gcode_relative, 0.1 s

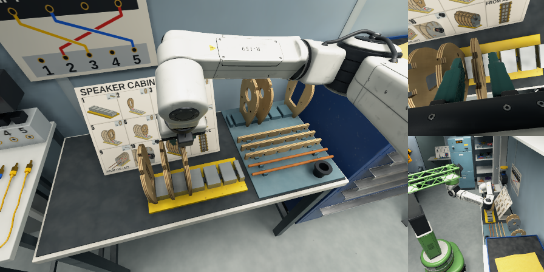R 773 -46 228, 34 -19 -92, -50 -86 -1, 36. Base. Head -44 50. Camera 498 142 626, 46 -45 -77, -69 -72 0

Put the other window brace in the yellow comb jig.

G91 G1 X1.0 Y-17.9 Z8.3 A-0.4 B-0.3 C0.1 S35.8
